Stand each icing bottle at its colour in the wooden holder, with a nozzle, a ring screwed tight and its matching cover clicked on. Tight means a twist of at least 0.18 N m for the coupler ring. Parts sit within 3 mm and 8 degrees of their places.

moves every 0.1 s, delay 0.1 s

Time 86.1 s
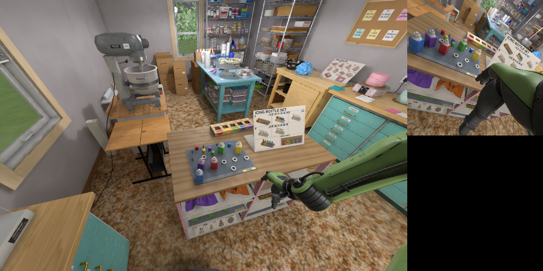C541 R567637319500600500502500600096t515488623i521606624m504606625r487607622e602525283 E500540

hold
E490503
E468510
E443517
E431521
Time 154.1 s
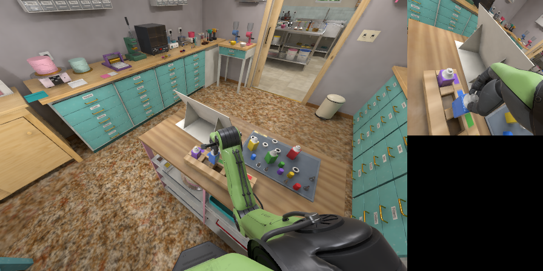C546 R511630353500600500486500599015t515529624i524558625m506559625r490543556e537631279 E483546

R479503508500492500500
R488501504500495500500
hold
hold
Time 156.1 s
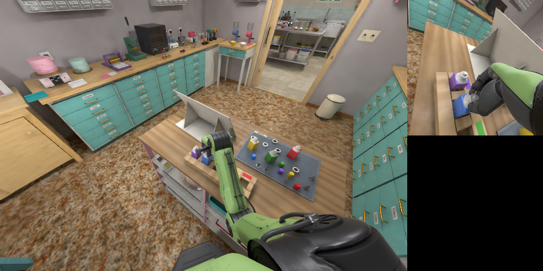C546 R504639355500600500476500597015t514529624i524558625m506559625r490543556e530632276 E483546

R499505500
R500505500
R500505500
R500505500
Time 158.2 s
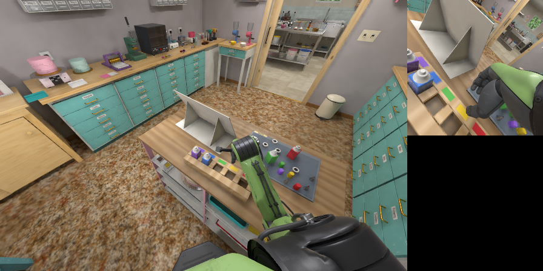C546 R538632342499600500533500594036t515521625i524572625m506572625r490540565e563630271 E483546

R550501496503526497500
R552501498505525495500
R553501500506524494500
R553501504505522493500
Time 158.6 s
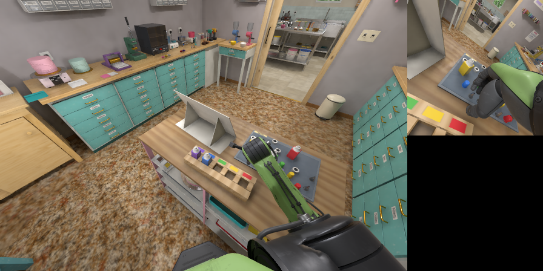C546 R558633340504600504566494575036t515521625i524572625m506572625r490540566e581622269 E483546

R553501507504522493500
R552501510504522493500
R551501513503521494500
R551501516501521495500
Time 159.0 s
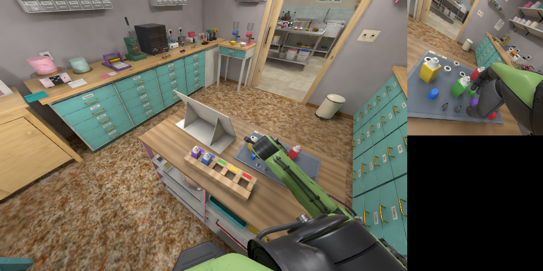C546 R581634343515599508586483549036t515521625i524572625m506572625r490540566e594611269 E483546

R551500519500521496500
R550500522499523499500
R548500523499525502500
R542500522499526505500
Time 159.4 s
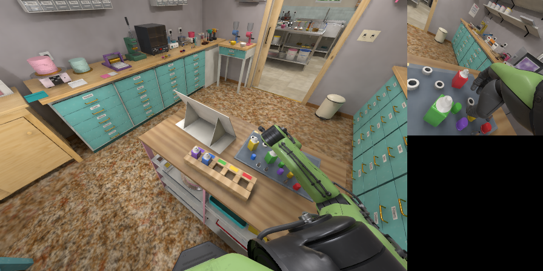C546 R603634350521598501596479519036t515521625i524572625m506572625r490540566e595606277 E483546

R536500519500526507500
R528500515502525508500
R521500512503525508500
R514501509504524507500
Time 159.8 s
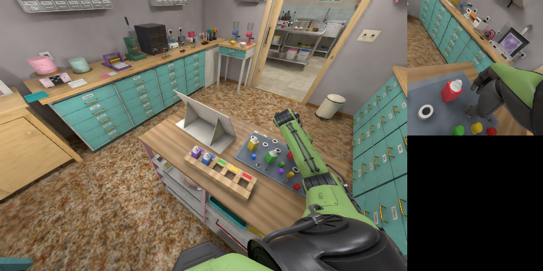C546 R618634358511599495598489481036t515521625i524572625m506572625r490540566e590601292 E483546

R511501507505521506500
R511501507504510503500
R513501509502499502500
R516502511501490501500
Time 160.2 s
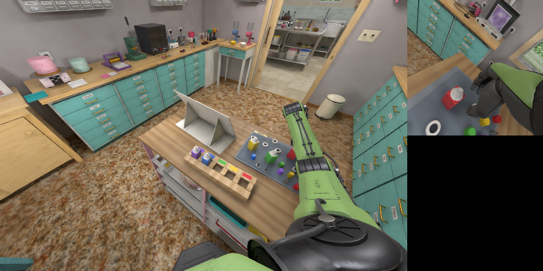C546 R624635362501600499589499454036t515521625i524572625m506572625r490540566e586595301 E483546

R516501512501486500500
R510501508500490499500
hold
R500500501
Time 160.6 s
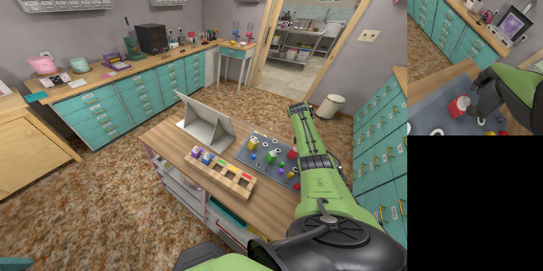C546 R630636366500600500595500468036t515521625i524572625m506572625r490540566e587593302 E483546

hold
R500501500500500500500
R502510500500499500500
R503519500500497500500
R502521500500497500500
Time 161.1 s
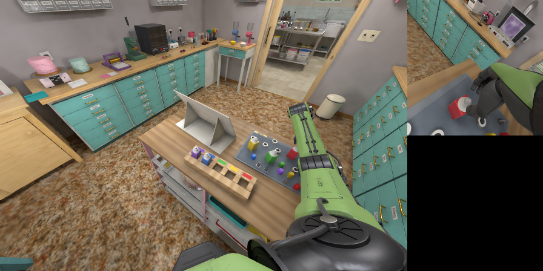C546 R630637366500600500595500469036t515521625i524572625m506572625r490540566e587594302 E483546

R501516500500498500500
R500508500
hold
hold
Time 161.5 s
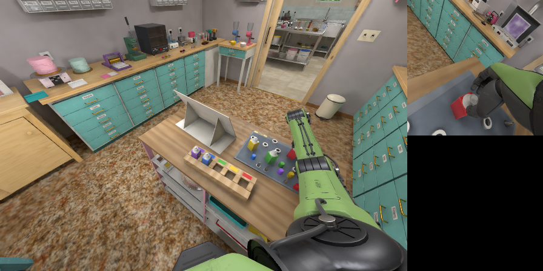C546 R631644366500600500596500472036t515521625i524572625m506572625r490540566e586595301 E483546

hold
hold
R499500501
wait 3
Rt500506500i500495500m500495500
hold
Ri500495500
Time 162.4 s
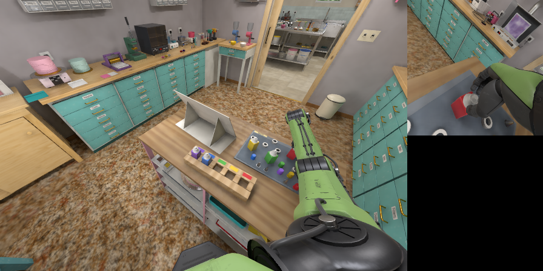C546 R631644366500600500596500472031t515524625i524570625m506569625r490540566e586595301 E483546

Rt500505500i500495500m501495500
Rt500505500i500495500m501495500
Rt500499500i500495500m500495500
Rt500498500i500495500m500495500
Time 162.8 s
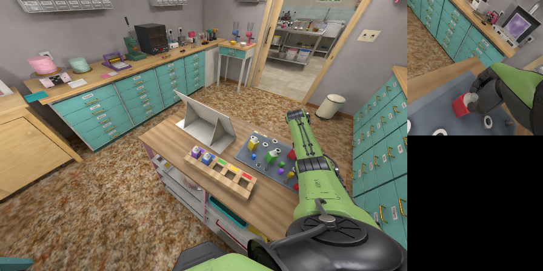C546 R631644366500600500596500472020t515529625i524564625m507564625r490540566e586595301 E483546

Ri500495500m499500500
Ri500494500m500501500
Ri500494500
Rt501508499i499497499m500496499r500500499
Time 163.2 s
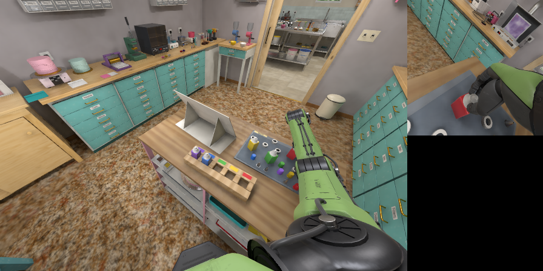C546 R631644366500600500596500472020t515526625i524559626m506563626r490540566e586595301 E483546

Rt501513497i498497498m500493498r500500497
Rt501511497i499498498m500495498
Rt501511497i499494498m500495498r500500497
Rt501512497i499493498m500494498r500500497
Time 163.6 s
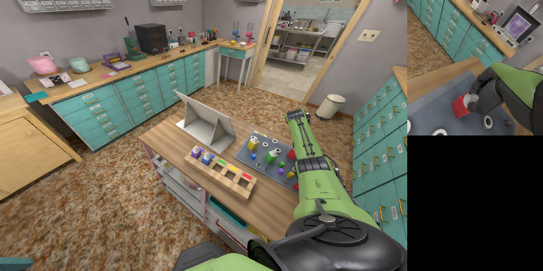C546 R631644366500600500596500472017t515529624i524559626m506561625r490540564e586595301 E483546

Rt501513497i498492498m500493498
Rr500500497
R499494500r500501497
R499483500500502500500t501514496
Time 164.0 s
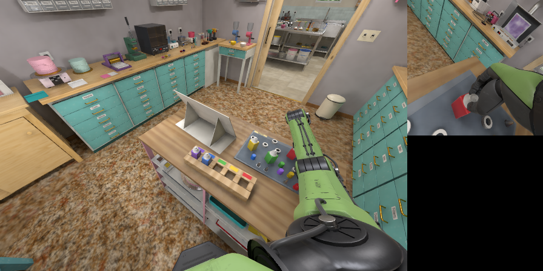C546 R631644366500600500596500472016t515529625i524559626m507560625r490540560e586595301 E483546

R496471501i499493497r500501497
R490462502t501515496m499493497
R480461502500498500500t501516496i499492497m499492497r500501498
R468464503500494500500t501518495i498491497m499491496
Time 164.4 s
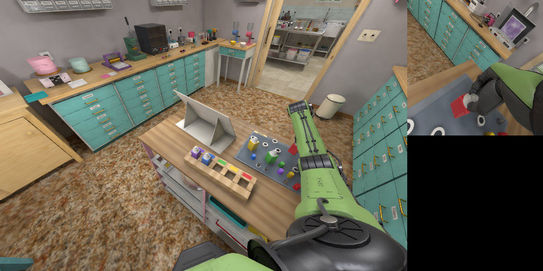C546 R628632367500600500596500471016t515529625i524559625m506560626r490542557e587593302 E483546

R465471503499487499500t501519494r500502499
R471479502498480497500
R475484502497475495500
R475484502498474494500
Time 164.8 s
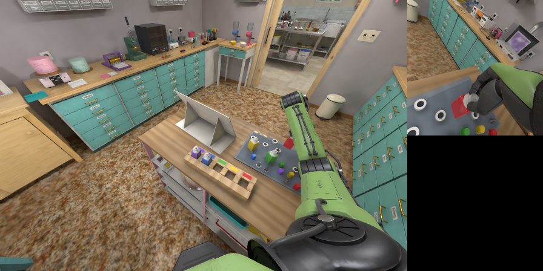C546 R615621368504600499600496492015t515529624i524559626m506560625r490544556e587595300 E483546

R468486502499474494500
R458490501500475496500
R450495500501476498500
R448498498501477499500
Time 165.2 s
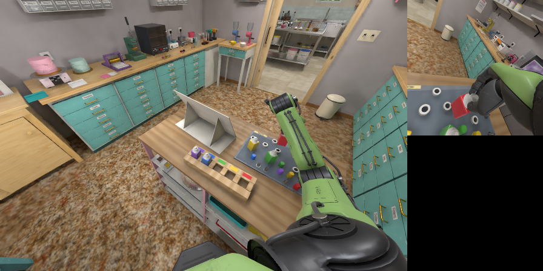C546 R601616369512599501595488530015t515529624i524559626m506560625r490544556e588600295 E483546

R447499496501477500500
R448500495500478501500
R447500493500479502500t500518495
R447501492499479502500
